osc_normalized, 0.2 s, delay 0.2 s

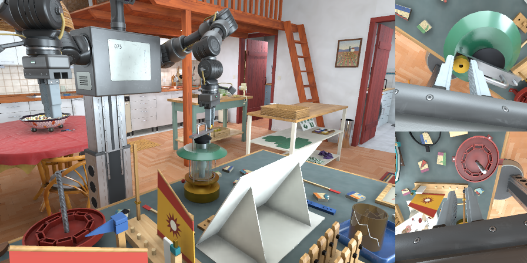R 478 -448 401, 0 0 -100, -99 -10 0, 15. L 506 103 285, 0 0 -100, 30 -96 0, 25. Base. Camera 1078 -663 490, -62 75 -24, 77 64 0

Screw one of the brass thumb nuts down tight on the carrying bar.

[0.000, 0.000, 0.000, 0.000, 0.000, 0.000, 0.72, 0.002, 0.001, 0.000, -0.012, -0.005, -0.655, 0.65, 0.000, 0.000, 0.000]
